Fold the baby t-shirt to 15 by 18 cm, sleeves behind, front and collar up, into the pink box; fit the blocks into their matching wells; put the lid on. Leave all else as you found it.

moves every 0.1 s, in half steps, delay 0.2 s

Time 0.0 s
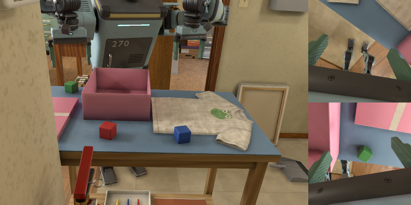C526 R430572472500600499409500458110e368512518 L540571508500600500409500458110e581534571

hold
R500490500
R500472500
R500456500
R500448500
R500450500
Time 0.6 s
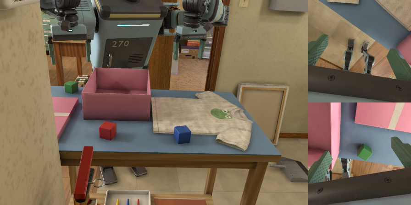C526 R430568472500600499409500458110e368511518 L540571508500600500409500458110e581534571

R500456498
R500470500
hold
hold
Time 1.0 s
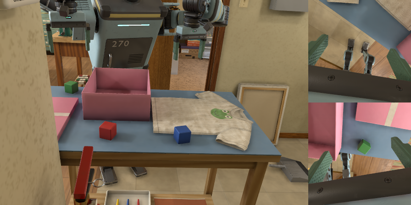C526 R430558472500600499409500458110e369507520 L540571508500600500409500458110e581534571

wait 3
R500498500
R496496499
R490494498498498498500
R486494497
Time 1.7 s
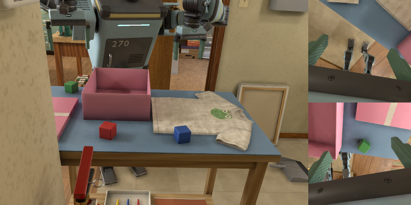C526 R430557472500600499409500458110e369507520 L540571508500600500409500458110e581534571

R482492496496498497500
R478488496496498497500e483500515
R474486497496496497500e480498518
R470484498495496495500e476502519
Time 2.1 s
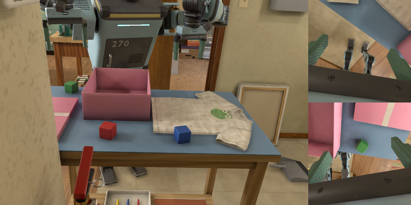C526 R427556472502600497410501457110e366508521 L540571508500600500409500458110e581534571

R466484497495494495500e471506521
R464484499495494495500e472510519
R462484498495494493500e469512522
R459486500495492493500e466514526
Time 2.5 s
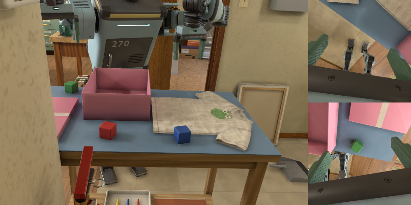C526 R421552471505600494411502454110e361508526 L540571508500600500409500458110e581534571

R457486501493490492500e464518527
R459486502494488491500e464522527
R459490502492488490500e464526525
R460492504492486490500e464530527
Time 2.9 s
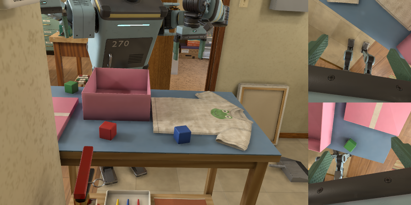C526 R413549471511599491414505449110e354512531 L540571508500600500409500458110e581534571

R462494504492484488500e466536524
R466498505492482488500e469540520
R471500504490482488500e469546520
R476504505489480485500e472548519
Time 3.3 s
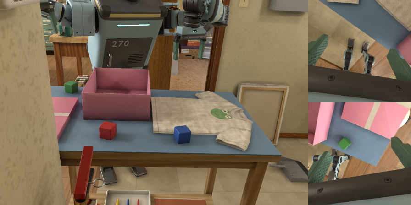C526 R403547472521597486421509439110e346519537 L540571508500600500409500458110e581534571

R483506505489476485500e477552512
R491506502488472487500e483556505
R498508502486472487500e488558500
R506508501484470487500e493560494
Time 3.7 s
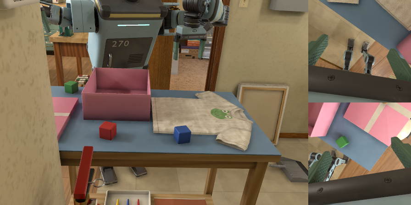C526 R397547473534592483433511426110e340529540 L540571508500600500409500458110e581534571

R516508501484468487500e498558489
R525510499482466486500
R533508497482464486500
R542504494482464486500e519558467
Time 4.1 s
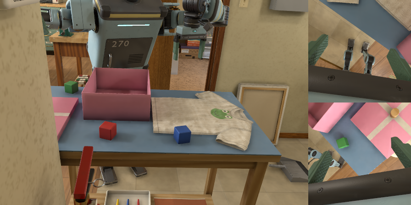C526 R399549473547586482453507412110e338542539 L540571508500600500409500458110e581534571

R550500494481462486500e533574452
R571496494477456485500
R579492494476454487500
R578488498478458489500e548532447
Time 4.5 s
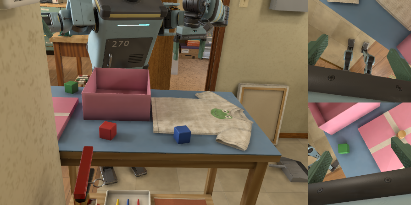C526 R406551473560579485477499403110e341553534 L540571508500600500409500458110e581534571

R582482501477460491500e549520449
R585478505475460493500e554510448
R590476509477458495500e560502445
R594478509480460498500e567494444
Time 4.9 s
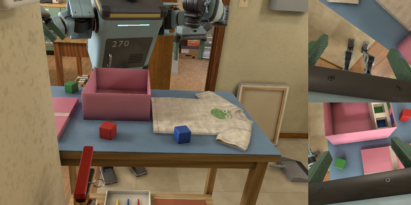C526 R424548472570572494510482402110e352561521 L540571508500600500409500458110e581534571

R596480510482464500500e570486447
R600486513487466505500e574476450
R598498512494472511500e575468454
R592508509499480514500e573468462
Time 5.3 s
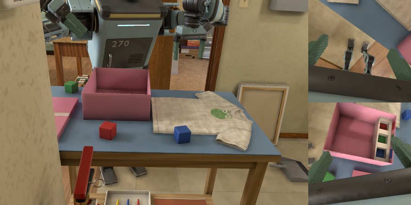C526 R444543474571570504538467414110e367560509 L540571508500600500409500458110e581534571

R583516505505486517500e570468470
R573524503506492522500e569466473
R567528502505496524500e561464480
R559530502505500526500e556462485
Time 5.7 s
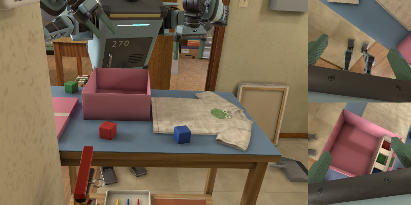C526 R462544476563577513554469422110e383553500 L540571508500600500409500458110e581533571

R551528500503502525500e551464490
R545526499501502525500e553464493
R539524498499504524500e552464495
R533522497497506524500e547464498
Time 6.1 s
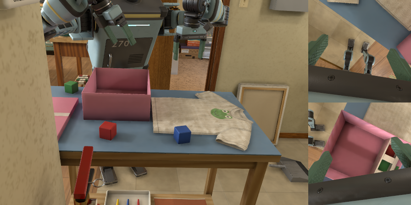C526 R478551476545587519561485422110e396545497 L540571508500600500409500458110e581534571

R527518496495506523500e543464501
R522514494493506523500e540464502 Le498498500
R516514491492506521500e538466504
R514510491492508519500e534472505
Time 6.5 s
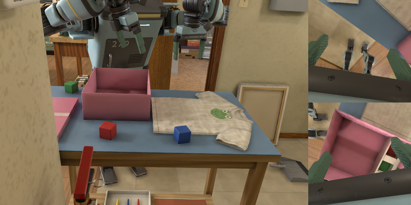C526 R485555475531594517560494420110e407537496 L540571508500600500409500458110e581534571

R510504490492508519500e529472508
R508504491492506517500e531472507
R506506491493506515500e525478507
R504500491491506512500e519478508
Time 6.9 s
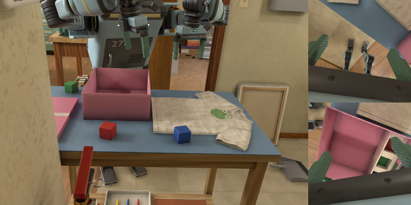C526 R489558473515599509556499417110e415530497 L540571508500600500409500458110e581533571

R502498492492506511500e517484506
R502498492494506509500e517484506
R501498494494504507500e513486505
R501500496497502505500
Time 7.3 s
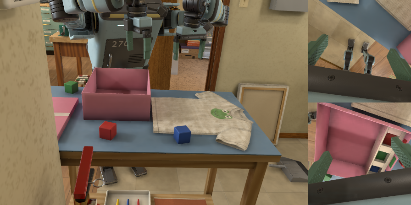C526 R489558471505600503552500414110e420526499 L540571508500600500409500458110e581533571

R501500496497502504500
hold
hold
hold
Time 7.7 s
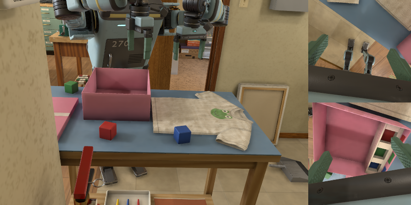C526 R490558470500600500550500413110e422524500 L540571508500600500409500458110e581533571

B501501499
B502504497
R500500500 B505507495
B507511492
B510515489
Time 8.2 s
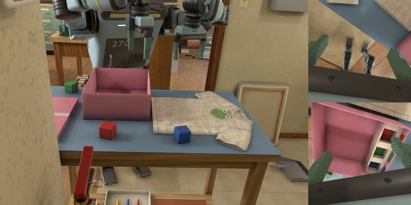C526 R490558470500600500549500413110e422524500 L540571507500600500409500459110e582533571

B512518487
B514521484
B516524482
B518526480
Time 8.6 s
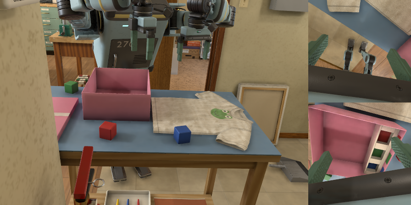C526 R493558468500600500546500411110e426524500 L544571503500600500407500462110e587533566

B520528478
B521531476
B522533475
B524535474
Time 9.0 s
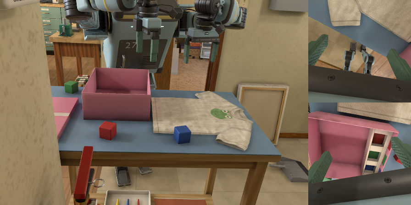C526 R497558463500600500540500408110e432524500 L551571495500600500405500468110e597533556

B525536473
B525537472
B526537472
B526538471
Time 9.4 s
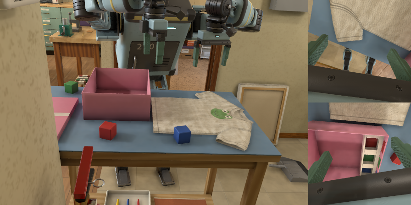C526 R503558457500600500533500405110e440524499 L559571485500600500403500476110e610533542

B526537471
B526537472
B525537472
B524536473
